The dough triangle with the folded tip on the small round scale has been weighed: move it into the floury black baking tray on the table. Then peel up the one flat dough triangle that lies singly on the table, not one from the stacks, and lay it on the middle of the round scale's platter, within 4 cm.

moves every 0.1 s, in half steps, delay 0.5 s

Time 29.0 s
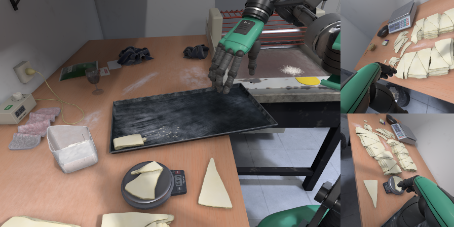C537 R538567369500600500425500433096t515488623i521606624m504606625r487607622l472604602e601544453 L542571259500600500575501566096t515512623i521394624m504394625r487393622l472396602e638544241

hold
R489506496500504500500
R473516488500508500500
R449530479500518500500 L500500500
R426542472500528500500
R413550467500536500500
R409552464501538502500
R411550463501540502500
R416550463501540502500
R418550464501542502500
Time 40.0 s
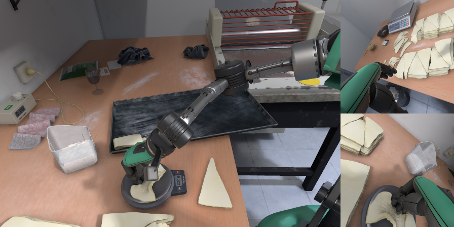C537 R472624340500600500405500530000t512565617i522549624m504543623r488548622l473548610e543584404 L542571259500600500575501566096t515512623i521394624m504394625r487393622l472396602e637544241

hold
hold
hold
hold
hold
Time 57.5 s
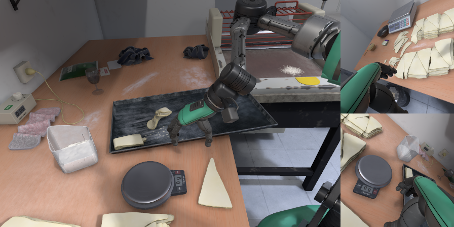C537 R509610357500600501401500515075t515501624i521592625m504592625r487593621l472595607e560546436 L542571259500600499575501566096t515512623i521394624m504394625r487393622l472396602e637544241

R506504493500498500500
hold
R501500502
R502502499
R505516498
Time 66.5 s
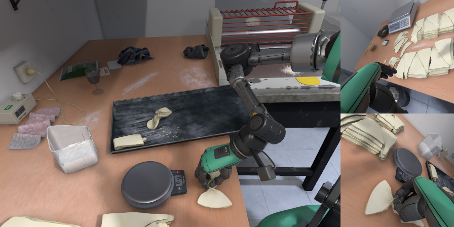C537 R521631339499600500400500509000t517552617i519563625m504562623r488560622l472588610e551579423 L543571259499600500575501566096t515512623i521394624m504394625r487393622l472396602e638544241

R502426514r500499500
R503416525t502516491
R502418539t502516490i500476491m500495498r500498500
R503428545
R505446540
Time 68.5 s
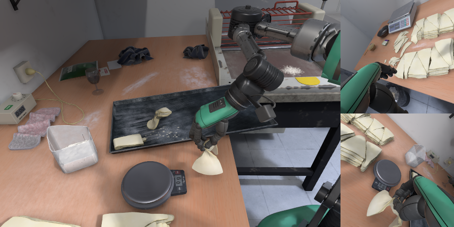C537 R519604350500600500400500504000t517552618i520563626m504562623r488558622l472588610e556552434 L542571259499600500575501566096t515512623i521394624m504394625r487393622l472396602e638544241

R436488480498460501500
R436490479500460500500
R432500480500462500500
R435516481500462500500
R448548493498468501500
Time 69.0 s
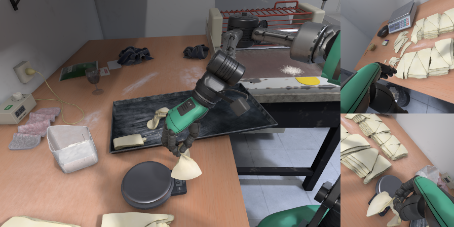C537 R501600344501600501405501470000t517552618i520564626m504562623r488558622l472588610e554557432 L542571259500600500575501566096t515512623i521394624m504394625r487393622l472396602e638544241

R465574505498478501500
R478578514501488502500
R486564517
R488552517
R488544517e503494507
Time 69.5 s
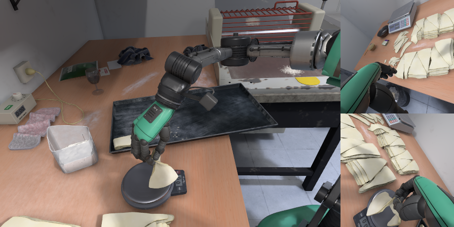C537 R484601339501600501420501440000t517552618i520563626m504561623r488558622l472588610e549570424 L542571259500600500575501566096t515512623i521394624m504394625r487393622l472396602e638544241

R488538517e502496505
R490532516
R495520509
R499508503
hold
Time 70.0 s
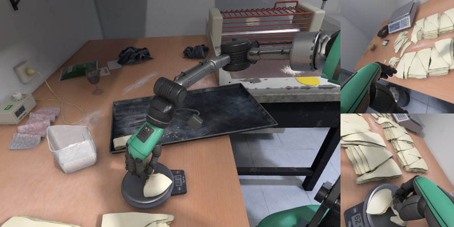C537 R479616342500600501425501434000t517552618i520563626m504561623r488558622l472588610e549574424 L542571259500600500575501566096t515512623i521394624m504394625r487393622l472396602e638544241

hold
R500500500t501511495i500481494m500499500r500504501l500501499
R500498500t498483507i501505502m500517504r499517503l501505498
R500496500t497449508i501529501m500537503r499536501l500510496
R500492500t498438504i500537499m500541501r500541498l500512495
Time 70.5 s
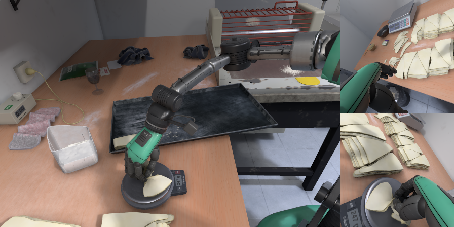C537 R476623345500600501425500434000t518552618i520563626m504561623r488558622l472588610e550573424 L542571259499600500575501566096t515512623i521394624m504394625r487393622l472396602e638544241

R500474500t499443495i500535496r501527497l500511495
R500452500t500475495r501515497
R503422501t500494498m500503499l500503498
R507402501t500503501
R522394505r500501500
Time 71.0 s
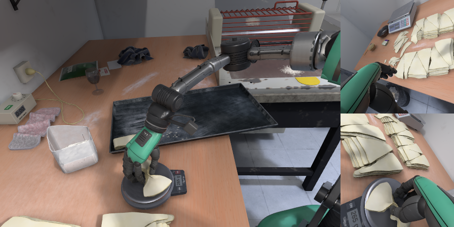C537 R476623345500600501425501434047t515522627i521581629m504588628r487585625l472596607e550573424 L542571259500600500575501566096t515512623i521394624m504394625r487393622l472396602e638544241

R541398512
R564414520498500501500
R577436525
R571458521499500498500
R555476515
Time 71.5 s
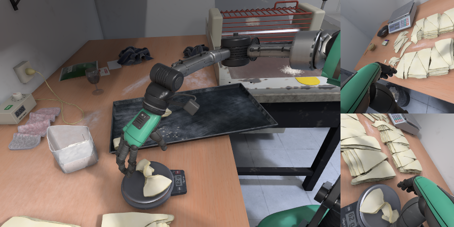C537 R477606345500600501425500434096t515487623i521605625m504606625r488607621l473602604e549570425 L542571259500600500575501566096t515512623i521394624m504394625r487393622l472396602e638544241

R529490507
hold
hold
hold
hold
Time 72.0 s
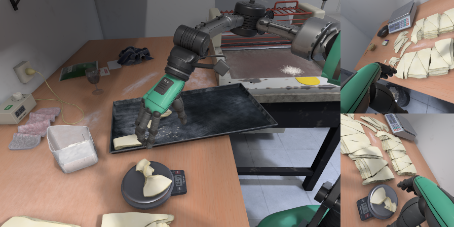C537 R492589349499600501425500434096t515487623i521605625m504606625r488607621l473601604e558549435 L543571259500600500575501566096t515512623i521394624m504394625r487393622l472396602e637544241

hold
hold
R501498502
hold
hold
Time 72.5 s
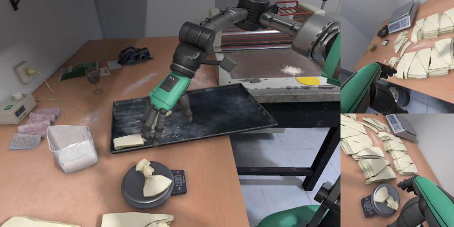C537 R496588350500600500425500434096t515487623i521605625m504606625r488607621l473601604e561544437 L542571259500600500575501566096t515512623i521394624m504394625r487393622l472396602e638544241

hold
hold
hold
hold
hold
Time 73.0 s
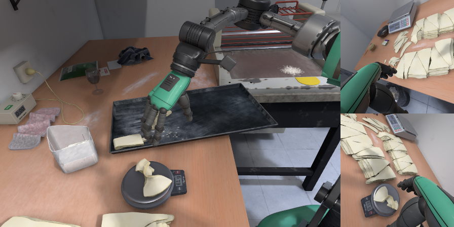C537 R496588350500600500425500434096t515487623i521605625m504606625r488607621l473601604e561544437 L542571259500600500575501566096t515512623i521394624m504394625r487393622l472396602e638544241

hold
hold
hold
hold
hold
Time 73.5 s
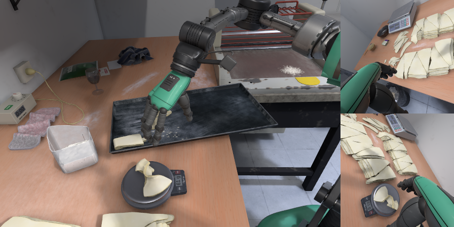C537 R496588350500600500425500434096t515487623i521605625m504606625r488607621l473601604e561544437 L542571259500600500575501566096t515512623i521394624m504394625r487393622l472396602e638544241

hold
hold
hold
hold
hold
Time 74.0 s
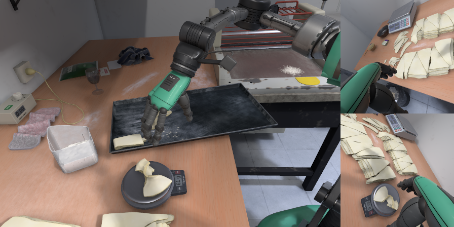C537 R496588350500600500425500434096t515487623i521605625m504606625r488607621l473601604e561544437 L542571259500600500575501566096t515512623i521394624m504394625r487393622l472396602e638544241

hold
hold
hold
hold
hold
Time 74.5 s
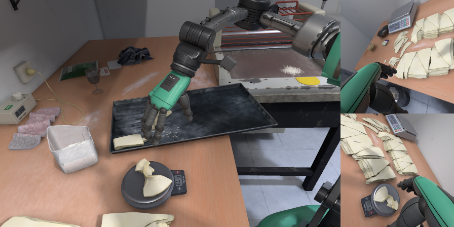C537 R496588350500600500425500434096t515487623i521605625m504606625r488607621l473601604e561544437 L542571259500600500575501566096t515512623i521394624m504394625r487393622l472396602e638544241

hold
hold
hold
hold
hold
